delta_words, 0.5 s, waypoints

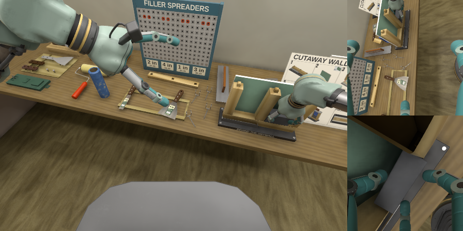R 466 572 446, 22 93 28, -23 33 -91, 62, tips 0 -39 147, 33 19 147, -33 19 146. L -39 250 322, 71 67 22, 20 10 -97, 142, tips 0 82 147, 71 -41 147, -71 -41 147. Base. Head 0 52. Camera 690, 0 79 62, 100 0 0

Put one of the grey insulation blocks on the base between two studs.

R left 1 up 24 near 3 tipaway 0 open 5t500497499i502501500m498501500 L right 0 B500500500
